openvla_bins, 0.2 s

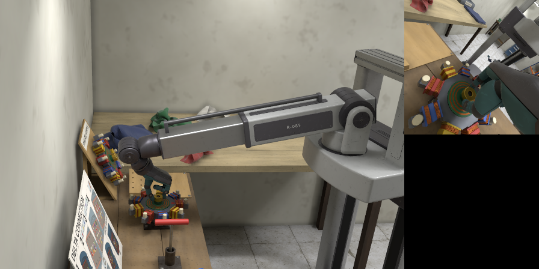R -151 214 1713, -7 91 40, 91 -11 41, 9, tips 15 26 122, 15 69 123, 7 33 70, -8 29 65, -17 31 57. Base. Camera 986, 7 -91 -40

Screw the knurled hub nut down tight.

128 128 128 129 118 123 27 128 126 128 128 130 128 128 128 128 127 128 128 127 128 128 128 128 128
